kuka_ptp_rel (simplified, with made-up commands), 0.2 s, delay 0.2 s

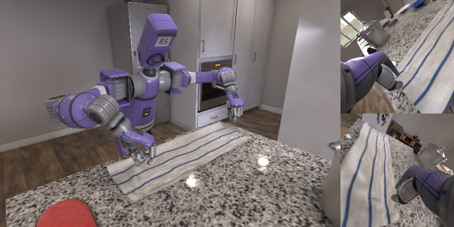R joints 112 68 -73 88 112 -73 -44, 529 -312 92, 0 -1 -100, 49 87 0, 10, tips 15 29 124, 16 63 125, 6 44 74, -10 40 66. L joints 106 78 -68 125 79 -64 23, 470 250 83, 1 0 -100, -91 42 -1, 10, tips 15 -29 124, 15 -64 125, 6 -44 74, -10 -40 66. Torso joints 394. Camera 1047 -598 476, -74 57 -34, 62 79 -2

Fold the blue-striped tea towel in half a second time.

R: PTP_REL {A1 3.76, A2 -0.18, A3 -4.55, A4 3.76, A5 -0.41, A6 3.43, A7 6.52}
R: GRIP(18.1)
R: SET_thumb({thumb_x 0.0, thumb_y -5.1, thumb_z 0.0})
R: SET_index({index_x -1.0, index_y 5.0, index_z 0.2})
L: PTP_REL {A1 -0.19, A2 1.55, A3 0.36, A4 0.56, A5 1.53, A6 0.91, A7 0.73}
L: GRIP(18.2)
L: SET_thumb({thumb_x -0.1, thumb_y 4.2, thumb_z 0.0})
L: SET_index({index_x 0.2, index_y -3.9, index_z 0.0})
SET_torso({t1 -1.8})
